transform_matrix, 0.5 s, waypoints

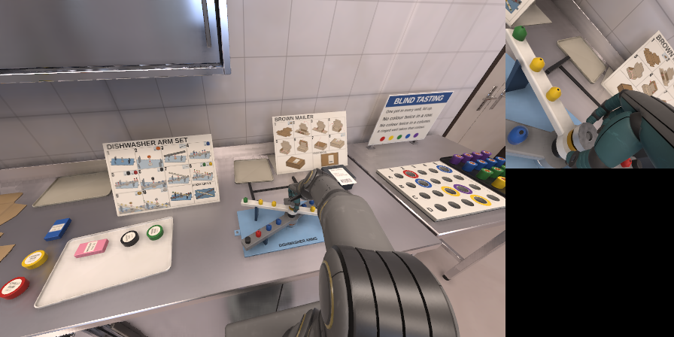R 437 -90 117, -1 -1 -100, 100 -6 -1, 27, tips 13 12 104, 12 67 105, 6 37 62. Base. Camera 24 141 620, 78 -16 -61, -20 -98 0
matrix: 0.064 0.998 -0.011 0.437 0.998 -0.064 -0.005 -0.090 -0.006 -0.010 -1.000 0.117; gripper: 0.027; thumb: 0.013 0.012 0.104; index: 0.012 0.067 0.105; middle: 0.006 0.037 0.062
base: 0.000 0.000 0.000

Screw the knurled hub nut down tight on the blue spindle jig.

matrix: -0.907 0.422 0.003 0.438 0.422 0.907 -0.007 -0.091 -0.005 -0.005 -1.000 0.118; gripper: 0.026; thumb: 0.013 0.015 0.104; index: 0.012 0.064 0.105; middle: 0.006 0.036 0.061
